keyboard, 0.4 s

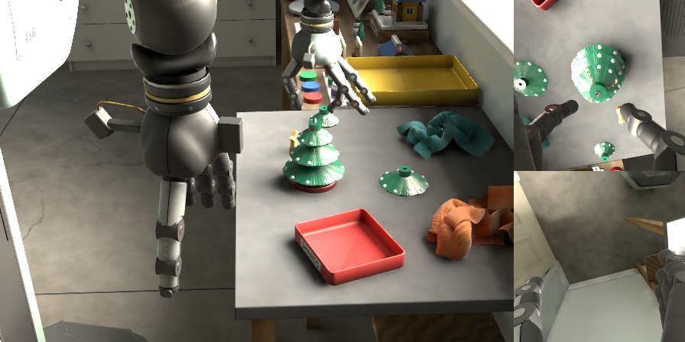R -77 406 573, 0 100 0, 19 0 98, 126, tips 0 -75 145, 23 74 147, 0 74 147, -23 74 147. L 99 549 1196, 0 100 0, -95 0 31, 48, tips 0 33 145, 23 -98 134, 0 -32 147, -23 -102 129. Camera 1461, -1 50 86, 100 2 0

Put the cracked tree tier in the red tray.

R> w1 L> d1 s3
